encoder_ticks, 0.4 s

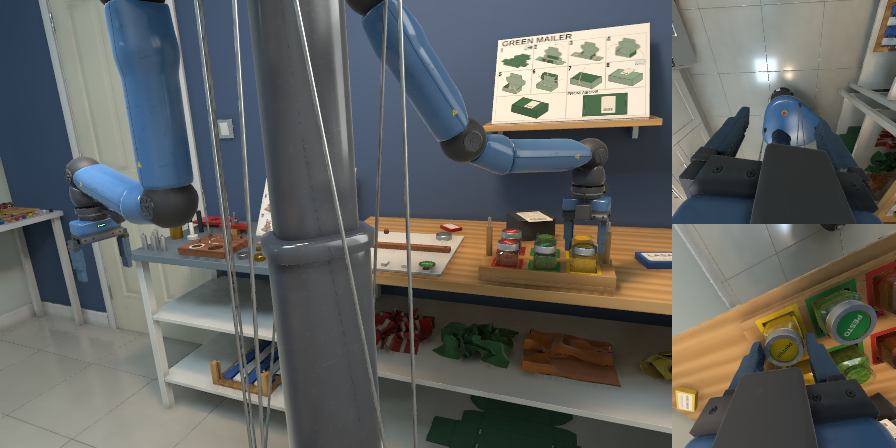R joints 100 25 60 -1 -85 139, -9 -710 897, -1 0 -100, 85 52 -1, 60. L joints 31 -7 111 0 -104 0, 345 375 946, 0 0 -100, 52 -86 0, 94. Torso joints 830. Base. Camera -803 215 1284, 91 -33 -26, -36 -93 -7
3185,2334,2736,2040,1077,3628,60,2402,1967,3309,2049,868,2047,94,830,0,0,2048

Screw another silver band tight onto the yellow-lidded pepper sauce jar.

3186,2335,2733,2042,1079,3136,60,2402,1968,3308,2049,868,2047,94,830,0,0,2048
